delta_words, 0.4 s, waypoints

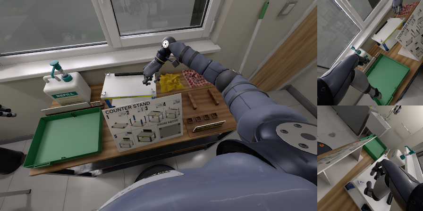R -37 508 482, 1 100 1, -90 1 -44, 10, tips 18 29 107, 18 65 107, 6 43 74, -10 40 66, -21 39 60. L -512 353 138, 0 100 0, -18 0 -98, 96, tips 15 12 123, 21 -104 125, 4 -106 125, -13 -107 121, -28 -104 102. Base. Head -20 57. Camera 773, 0 84 55, 100 0 0

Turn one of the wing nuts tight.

R right 1 open 1t500499500i501499500m500500500r500500500l500500500 L right 0 close 1t500500500i500498500m500501500r500501501l500500500 B500500478 E500500
